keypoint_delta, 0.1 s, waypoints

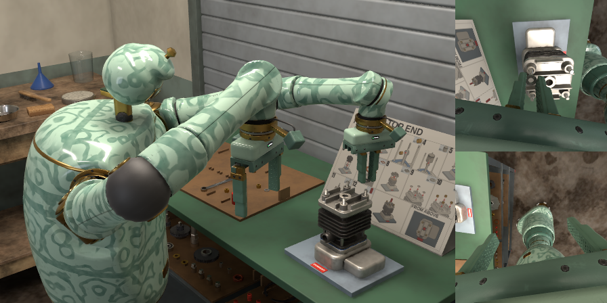R 42 488 973, 0 100 0, -54 0 -84, 110. L 312 593 1273, 0 100 0, -95 0 -33, 17. Base. Camera 833, -1 38 93, 100 3 0

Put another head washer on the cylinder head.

R500500501 L500506500504500501496500498 B500500500
